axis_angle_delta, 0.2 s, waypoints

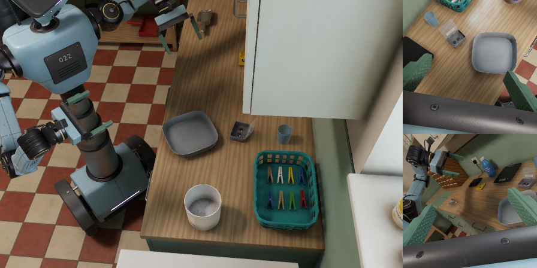R 422 -43 347, -6 100 -7, 92 3 -40, 110. L 346 353 340, 66 -3 -75, -35 -90 -26, 110. Camera 1263 -272 1207, -50 37 -78, 63 77 -4

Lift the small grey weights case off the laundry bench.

right position: 0.0 0.0 0.0
left position: 3.4 1.0 -2.5; rotation: -0.28 0.31 0.91 8.3
